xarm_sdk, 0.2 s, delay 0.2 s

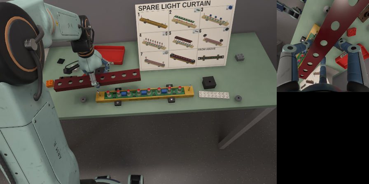R 433 7 116, 0 0 -100, 100 9 0, 60, tips 0 -39 147, 32 20 147, -32 20 146. Base. Camera -29 -196 722, 53 5 -85, -3 -100 -7
arm.set_servo_cartesian([432.9, 7.1, 116.2, -180.0, -0.2, 94.9])
arm.set_gripper_position(360)
arm.move_thumb(0.0, -39.2, 147.0)
arm.move_index(32.0, 19.6, 146.6)
arm.move_middle(-32.2, 19.6, 146.5)
base.move(0.0, 0.0, 0.0)

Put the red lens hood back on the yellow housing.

arm.set_servo_cartesian([420.6, -93.0, 116.5, -179.7, 0.1, 92.6])
arm.set_gripper_position(271)
arm.move_thumb(0.0, -24.5, 143.2)
arm.move_index(24.3, 9.8, 143.8)
arm.move_middle(-24.6, 9.8, 143.7)
base.move(0.0, 0.1, 0.0)
